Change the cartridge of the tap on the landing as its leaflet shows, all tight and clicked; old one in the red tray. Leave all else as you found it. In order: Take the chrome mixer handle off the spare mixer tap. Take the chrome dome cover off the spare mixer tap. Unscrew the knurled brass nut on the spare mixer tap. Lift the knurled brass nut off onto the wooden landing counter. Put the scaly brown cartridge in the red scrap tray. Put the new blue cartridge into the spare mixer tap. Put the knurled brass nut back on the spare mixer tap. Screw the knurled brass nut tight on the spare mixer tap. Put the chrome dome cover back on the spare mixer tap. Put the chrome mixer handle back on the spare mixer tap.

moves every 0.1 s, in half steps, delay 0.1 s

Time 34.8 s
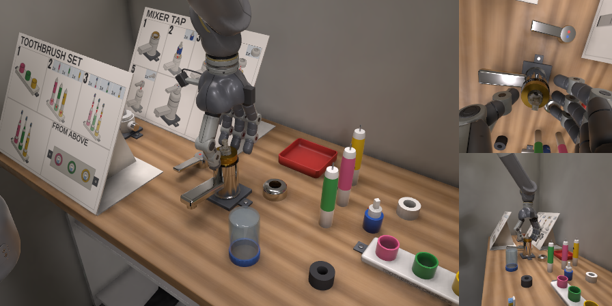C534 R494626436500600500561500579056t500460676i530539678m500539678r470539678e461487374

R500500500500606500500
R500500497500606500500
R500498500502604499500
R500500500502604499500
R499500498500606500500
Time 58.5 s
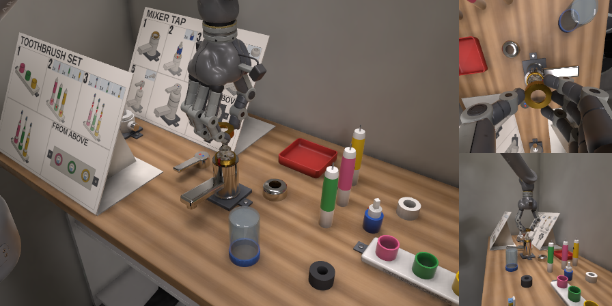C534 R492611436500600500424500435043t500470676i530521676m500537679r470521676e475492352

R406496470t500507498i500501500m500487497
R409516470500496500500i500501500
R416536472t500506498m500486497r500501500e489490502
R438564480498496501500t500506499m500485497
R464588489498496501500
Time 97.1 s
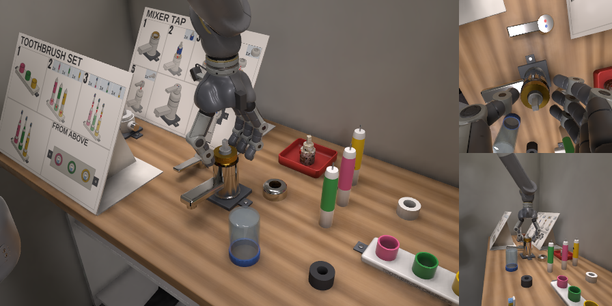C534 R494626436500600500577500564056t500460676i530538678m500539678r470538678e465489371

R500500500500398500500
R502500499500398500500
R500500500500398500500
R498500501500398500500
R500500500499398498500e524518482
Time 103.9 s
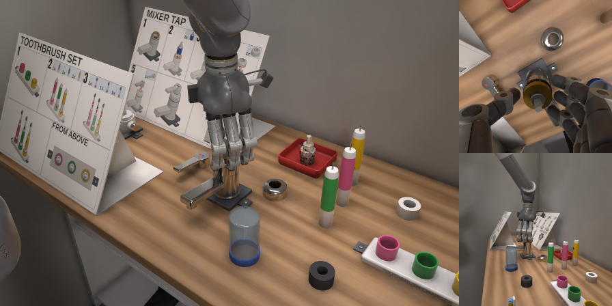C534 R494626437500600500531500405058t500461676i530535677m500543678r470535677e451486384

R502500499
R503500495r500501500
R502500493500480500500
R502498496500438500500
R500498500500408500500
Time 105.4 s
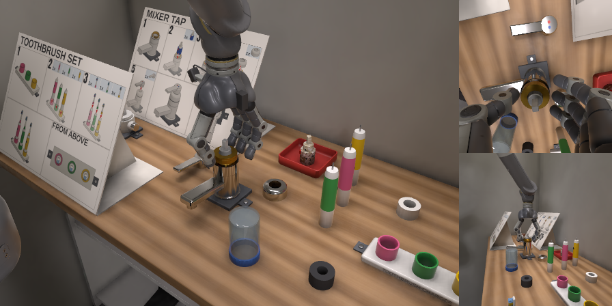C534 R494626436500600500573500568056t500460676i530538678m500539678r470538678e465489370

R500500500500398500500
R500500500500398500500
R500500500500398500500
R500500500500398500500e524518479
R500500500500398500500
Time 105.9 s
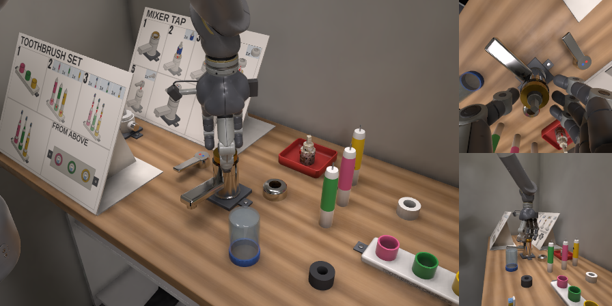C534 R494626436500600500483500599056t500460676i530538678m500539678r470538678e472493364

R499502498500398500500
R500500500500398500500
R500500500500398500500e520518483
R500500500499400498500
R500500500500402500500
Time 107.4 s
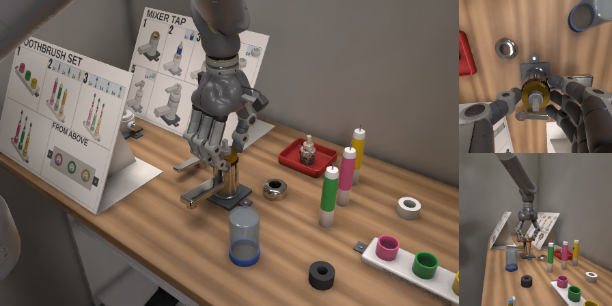C534 R494626436500600500428500431046t500465677i530530678m500534678r470531678e482502355

R501500502
R503500503t500514496i500495499m500489498r500495499
Rt500513497m500487498
R501498502
Ri500498500m500484497r500498500
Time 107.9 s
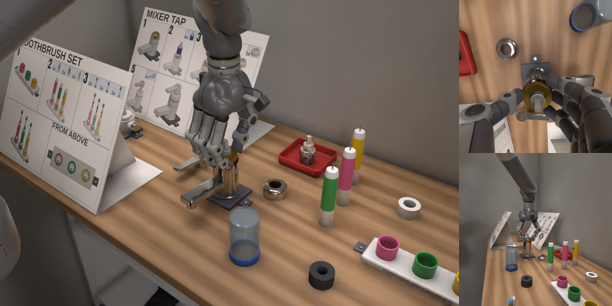C534 R495626437500600500428499430043t500469675i530524676m500536678r470526676e483502356

Ri500498500r500498500
R500500500502510499500t500512497e502502496
R500500497502546499500
R500498497500580500500
R500500497500596500500
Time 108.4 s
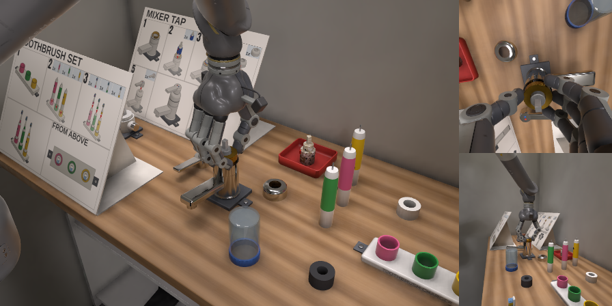C534 R495626437500600500418500443043t500470675i530522676m500536679r470523676e482502355

R500500497500598500500i500499500m500483497r500499500e487486509
R500498497499598498500
R500500497499598498500e485484510
R499500498502598499500
R497500497502598499500
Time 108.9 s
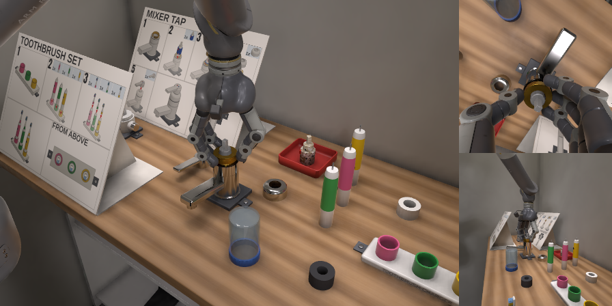C534 R495626436500600499405500532043t500470675i530521676m500536679r470523676e478498359

R497500497500600500500
R497500500500602500500e482486516
R497500500499602498500
R497500500497602500500
R496500501500602500500t500513497i500499500m500482496
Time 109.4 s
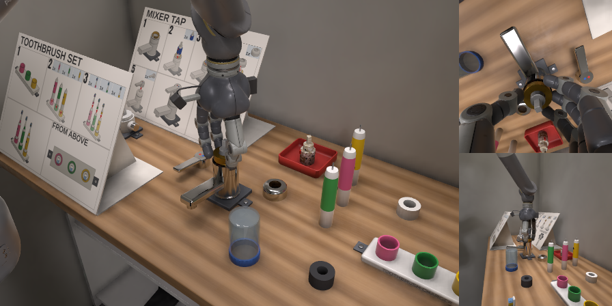C534 R495626435500600500473500596043t500470676i530521676m500536679r470522676e473493363

R497500503500604500500e479486518
R498500501500604500500
R498500501500602500500
R497500503500602500500
R498500504498604501500
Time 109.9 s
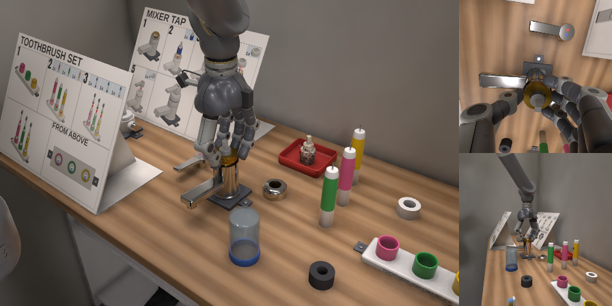C534 R494626435500600501565499576043t500469676i530520676m500535679r470522676e466489369

R500500503498604501500e478494524
R500500503500602500500
R500500503500602500500
R500500503500602500500
R503500503500602500500e478496524
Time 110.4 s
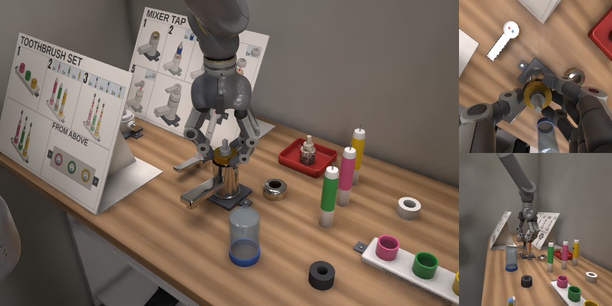C534 R493626436500600500599500486043t500469676i530520676m500536679r470522676e459487376

R503500503500602500500
R503502503500602500500
R501500502500602500500
R503500500500572500500
R501500502500528500500
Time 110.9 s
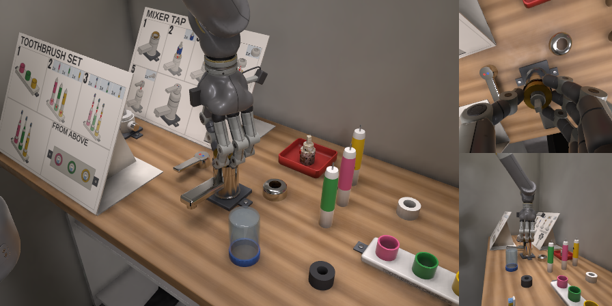C534 R494626437500600500543500410043t500469676i530520676m500536679r470522676e452486383

R500500500e505500496
hold
hold
hold
hold
Rt500508498m500488498
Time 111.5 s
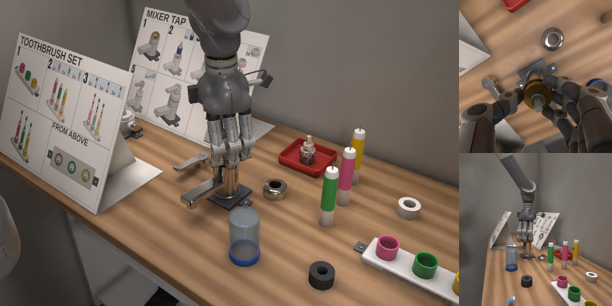C534 R494626437500600500532500405045t500469677i530520676m500537679r470522676e451486383

Rt500502500m500497500
Rt500499500i500501500m500501500r500501500
Rt500498500i500503500m500502500r500503500
Rt500497499i500504500m500503499r500504500
Rt500495499i500508500m500505499r500508500
Rt500491499i500514501m500507499r500512501
Rt500493500i500513502m500503500r500511502
Rm500498499
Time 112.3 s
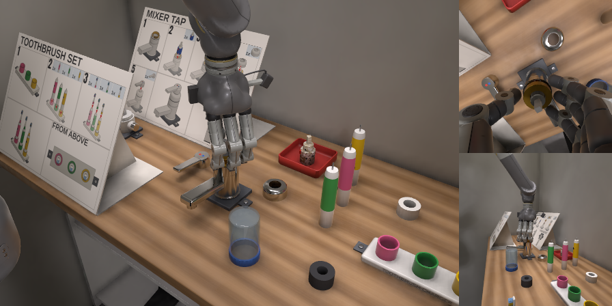C534 R494626437500600500532500405058t500462676i530532677m500543678r470533677e451486383

Ri500504501m500495500
R502500499i500502500r500502500
R502500496
R502500493500488500500m500499500
R502500496500448500500
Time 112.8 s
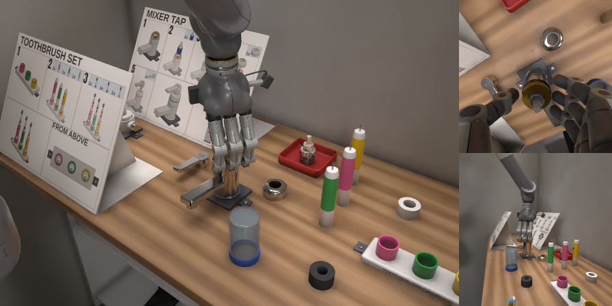C534 R494626436500600500533500406056t500459676i530538678m500539678r470538678e451486383

R502500499500412500500
R500500500500400500500
R500500500500398500500e531506471
R500500500500396500500
R500498500500398500500
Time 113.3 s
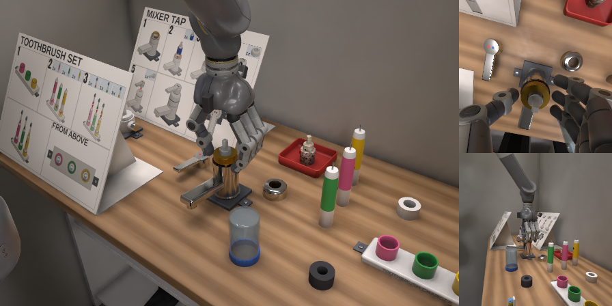C534 R494627436500600500593500463056t500459676i530538678m500539678r470539678e457487378

R498498501500398500500
R498500501500398500500
R500502500498398501500e532514475
R502500499498398501500
R503500500500398500500
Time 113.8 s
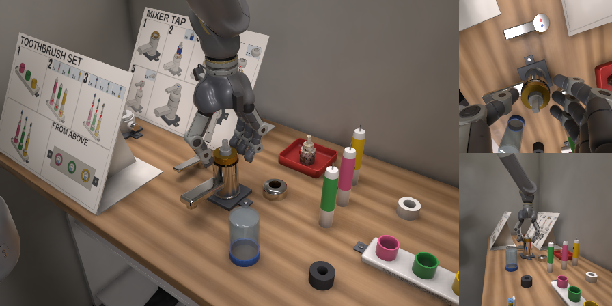C534 R494627436500600500582500558056t500459676i530538678m500539678r470539678e464489371

R498500501500398500500
R497500500500398500500
R500500500500398500500e527516477
R500500500498398501500
R500500500500398500500
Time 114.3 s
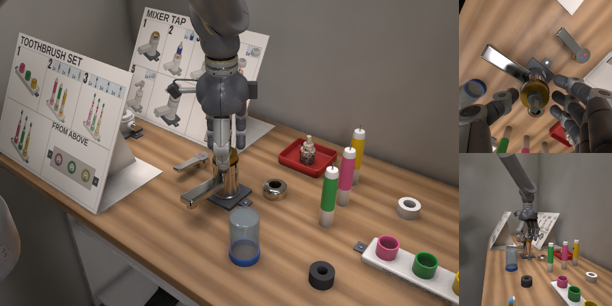C534 R494626436500600500496500600056t500459676i530538678m500539678r470539678e471492365

R500500500500398500500
R499500498500398500500
R500500500500398500500e521518479
R500502500500398500500
R502500499500400500500
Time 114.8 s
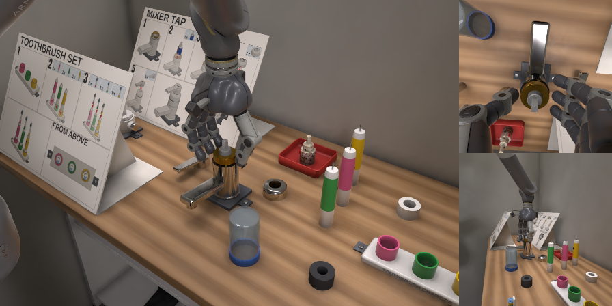C534 R494626436500600500415500552056t500459676i530538678m500539678r470539678e477497360

R500500500500402500500
R500500500500402500500
R500500500500402500500e517516486
R500500500500404500500
R500500500500408500500t500503500i500497500m500496500r500497500
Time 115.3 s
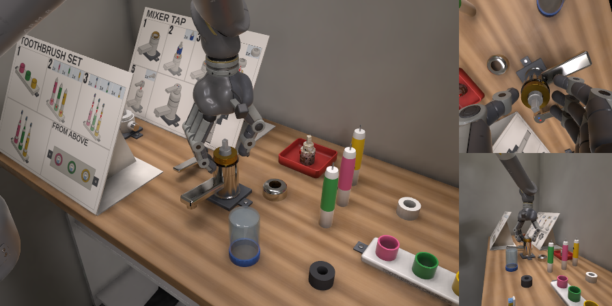C534 R494626436500600500408500460056t500459676i530538678m500539678r470539678e481501356

R500500500500440500500t500512500i500488500m500488500r500488500
R500500500500478500500t500512500i500488500m500488500
R500500500t500508500i500494500m500494500r500493500
Rt500508497i500499499m500495498r500500499
Rt500520493i500495498m500488496r500495498
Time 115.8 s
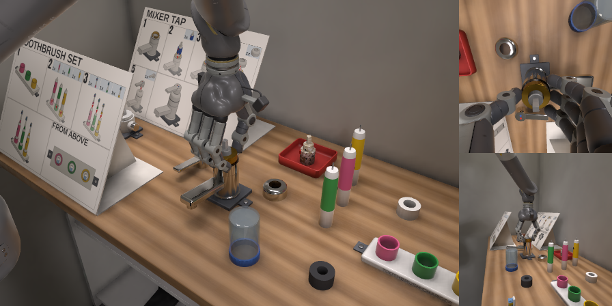C534 R494626436500600500428500430045t500465677i530528678m500534679r470528678e483502355

Rt500530488i500489496m500482494r500490496
R501500502t500528489
R503500503t500530488i500490497m500476493r500490497
R501498502t500528489i500493498m500472492
Rm500470492r500494499
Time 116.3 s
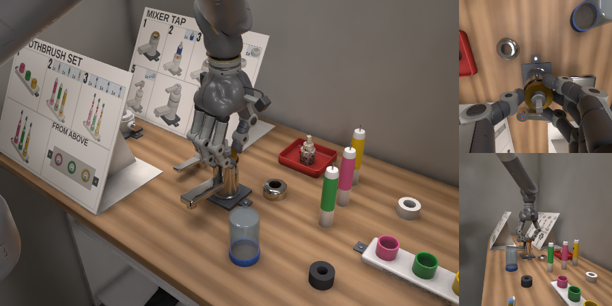C534 R495627437499600499428499430042t500472674i530519675m500537678r470519674e483503356

hold
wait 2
R502498499502542499500e496496498
R502498496502584499500
R502498496500598497500
R502498496500598497500e488484508
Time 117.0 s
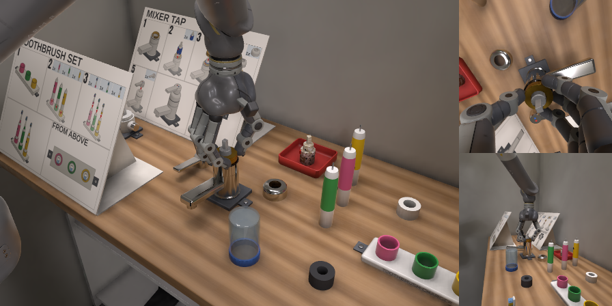C534 R495627437499600500406499465042t500472674i530518675m500537678r470518675e482502356

R499498496502598499500
R499498496500598500500
R499498496499598498500
R497498497499598498500
R497498497499598498500e482484513
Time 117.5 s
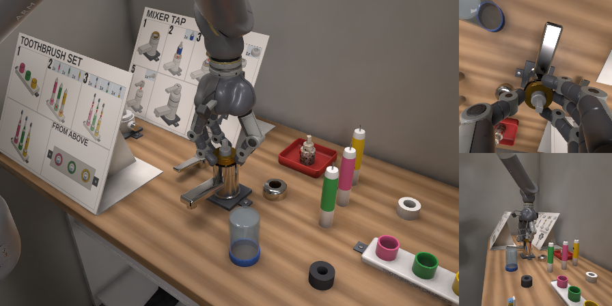C534 R495627435499600500417500556042t500472674i530518675m500537678r470518675e478498359

R496498498499600498500
R496498498499604498500
R496498498499604498500
R496500501499602498500
R496498501500602500500e480486520
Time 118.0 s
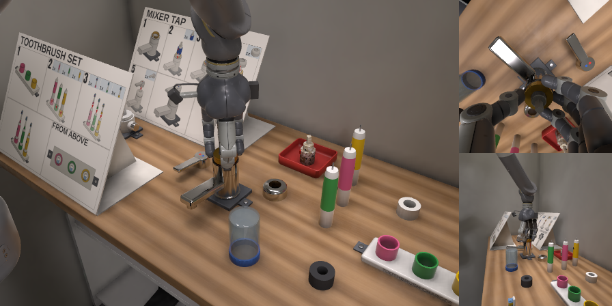C534 R494627435500600500500500600042t500472675i530518675m500537678r470518675e472493363

R496498501500602500500
R497500503498604501500
R495500504498604501500
R498500504498602501500e476492524
R498500504498602501500
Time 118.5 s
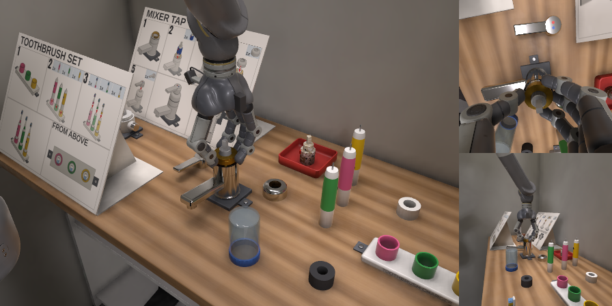C534 R493627435500600501584499555042t500471675i530518675m500537678r470518675e465489370

R500500506498604501500
R500500506498604501500e478494524
R501500504500602500500
R501500504501604502500
R503500503501604502500t500526490i500496499m500469491
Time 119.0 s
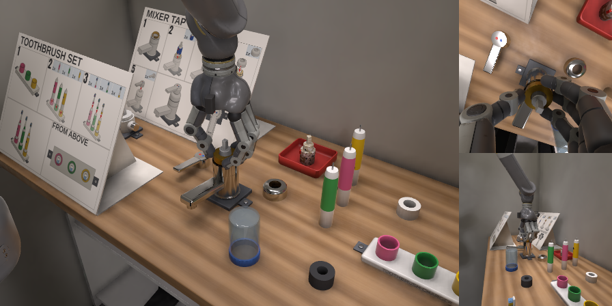C534 R493627437501600500592499461042t500472675i530516674m500537679r470518675e458487377

R503500503500604500500e478498524
R504500502500606500500i500499500r500493498
R500502500501578502500i500502501r500488497
R499502498500536500500
R496502498
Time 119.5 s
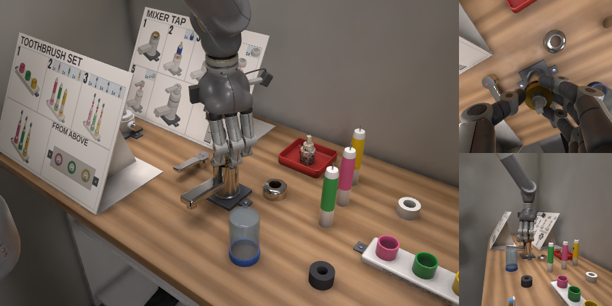C534 R494626438500600500533500406042t500472675i530514674m500537679r470522676e452486383

hold
Rt500524491m500474493r500488496
Rt500512497m500485497r500494498
Rt500499500i500501500m500500501r500500501
Rt500498500i500502500m500501500r500502500
Rt500498499i500503500m500502499r500503500
Rt500497499i500505500m500503499r500504499
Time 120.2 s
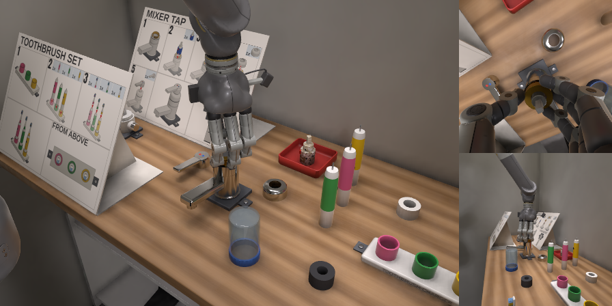C534 R494626438501600500532500405046t500470675i530515674m500539680r470524677e452486384

Rt500491500i500518502m500507499r500512500
Rt500489501i500524503m500508499r500515501
Ri500524503m500504499
Ri500512502m500498500r500506501
Rt500496501i500504501m500495500
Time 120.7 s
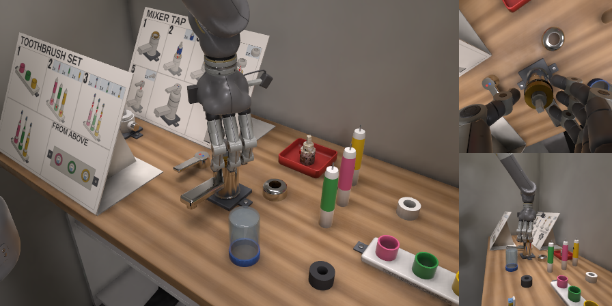C534 R494627438500600500532500405063t500460675i530537677m500547678r470538677e452486384

R502500496t500495501i500502501m500497500r500504501
R503500492
R502500493t500497500
R500500497
R500500500
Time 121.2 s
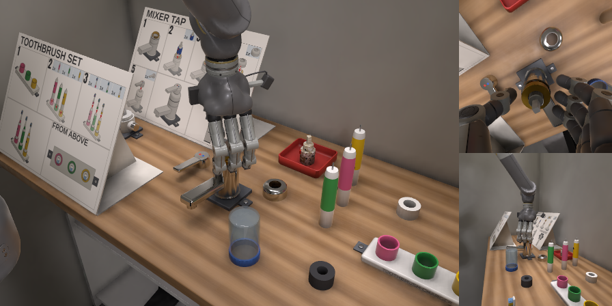C534 R494627436500600500532500405065t500455676i530543678m500543678r470543678e452486383

hold
hold
R500482500
R500456500i500501500m500501500r500501500
R504434499t500499500
R513424500500498500500
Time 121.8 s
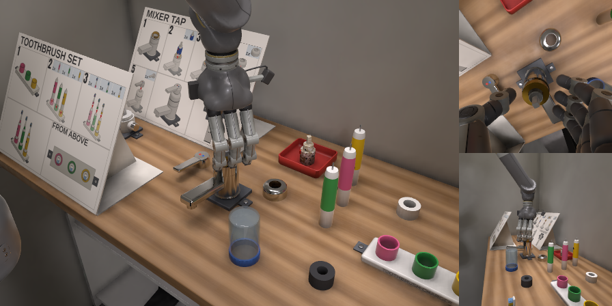C534 R494622436500600500532500405066t500454676i530543678m500544678r470543678e450484381

R537452500500496500500
R567500501498494501500
R581538502500492503500e562548510
R581554502501492502500e564556511
R570562498502492499500e557558514
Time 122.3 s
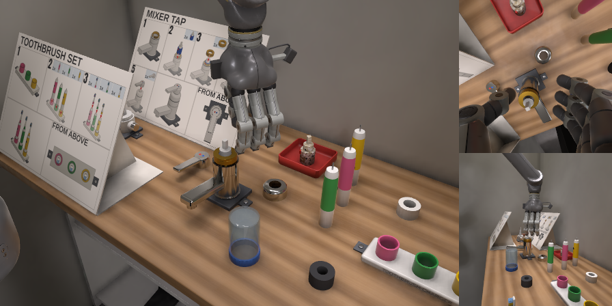C534 R507616437500600500536500407067t500454676i530544678m500544678r470544678e454485379

R555572500502492499500e551558517
R539574503502492499500e541554517
R523568502502494499500e530544514
R508544501502496499500e518528508
R500518500e505510503
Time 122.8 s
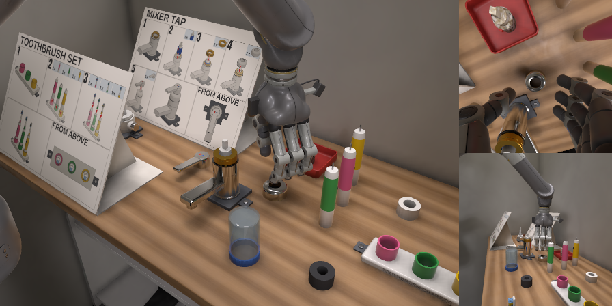C534 R521634437499600500543500410067t500454676i530544678m500544678r470544678e468501384

hold
hold
R498504501
R497524500
R496546498
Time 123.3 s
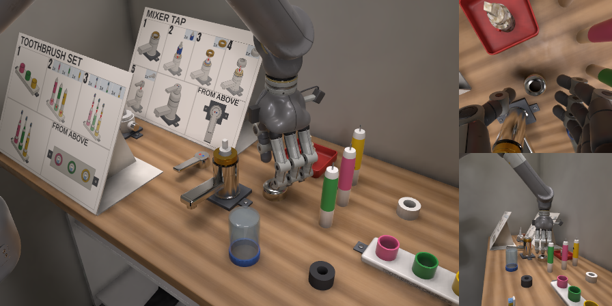C534 R521637437500600500543500410067t500454676i530544678m500544678r470544678e468502384

R497550500
R500542500
R500530500
R500520500
R500510500
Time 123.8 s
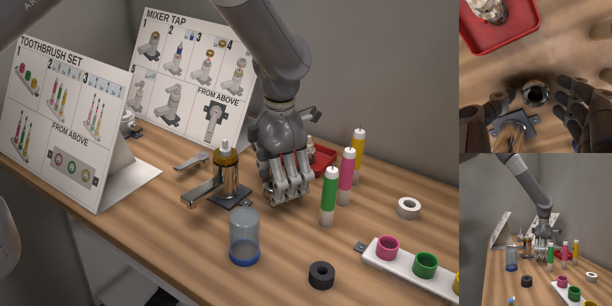C534 R520648437500600500543500410067t500454676i530544678m500544678r470544678e471509387

hold
hold
Rt500504500i500496500m500496500r500496500
Rt500512500i500488500m500488500r500488500
Rt500512500i500488500m500488500r500488500
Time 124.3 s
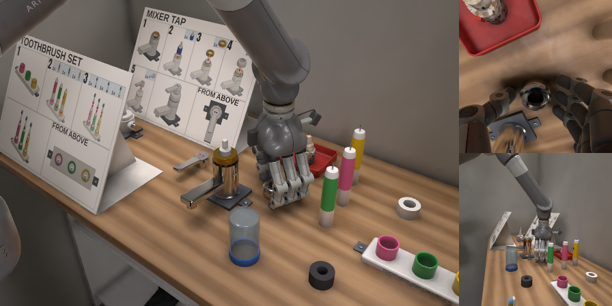C534 R520649437500600500543500410064t500455676i530542678m500542678r470542678e471510387

Rt500512500i500487500m500488500r500488500
Rt500503499i500499499m500498499r500499499
Rt500511497i500497499m500493498r500497499
Rt500520493i500494497m500488496r500494497
Rt500522493i500492498m500485497r500492498
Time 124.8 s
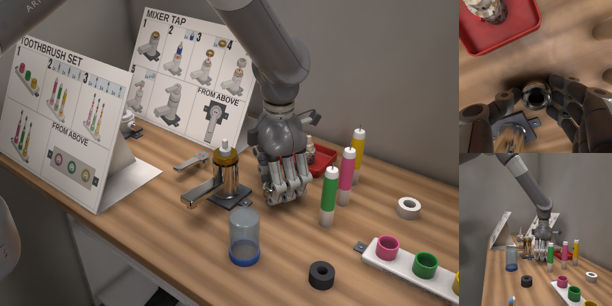C534 R520649437500600500543500410050t500464676i530530678m500537678r470531677e471510387

Rt500522494i500491498m500479496r500491498
Ri500493499m500474495r500492499
Rm500473494
Rt500520494
hold
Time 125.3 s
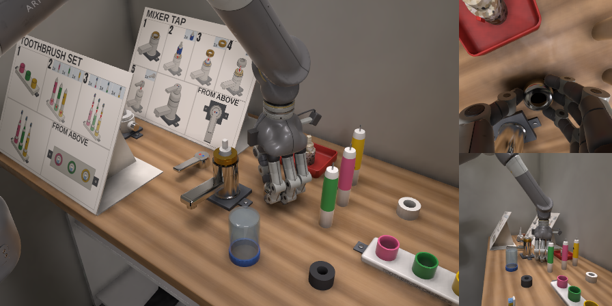C534 R521649437500600500543500410048t500468675i530523676m500539679r470524676e471510387

R500498500
R500480500
R500458500
R500448500
R499452498e490472485
R500472500e497484490
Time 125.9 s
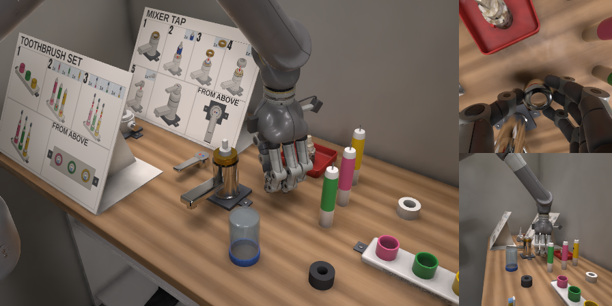C534 R520640437500600501543501410048t500468675i530523676m500539679r470524676e469505386

Re500496497
hold
hold
R500468500500470500500
R500436500500438500500
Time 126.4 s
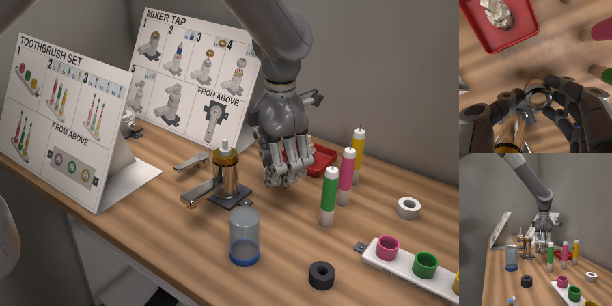C534 R520638437500600500546500411048t500468675i530523676m500539679r470524676e469503384

R497414497499420498500
R490410498500412500500
R474414501498408501500e486456454
R453424498498408501500
R434442496498408501500
